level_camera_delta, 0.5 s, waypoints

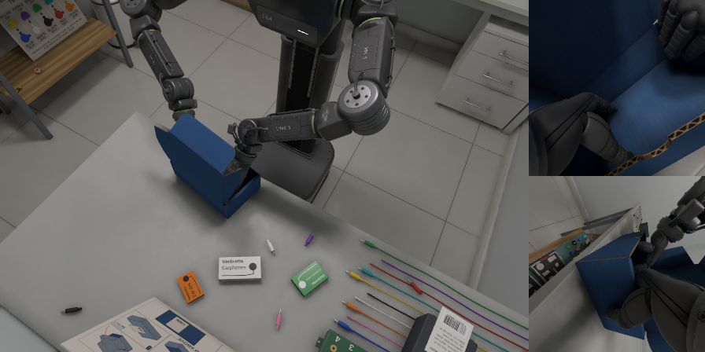R -201 905 585, -34 82 -46, 78 -2 -62, 4, tips 13 29 104, 16 45 105, 3 45 104, -10 45 102, -24 44 92. L -71 921 501, 0 100 0, 61 -1 79, 81, tips 13 10 104, 17 -85 105, 3 -90 106, -11 -90 102, -23 -88 86. Base. Camera 1740, 3 86 50, 100 -3 0

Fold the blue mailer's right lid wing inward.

R488499487500489500496t500499500i500500500m500501500r500501500l500501500 L500500500499500500500t499502499i500496498m499500499r500500500l500500500 B500500500
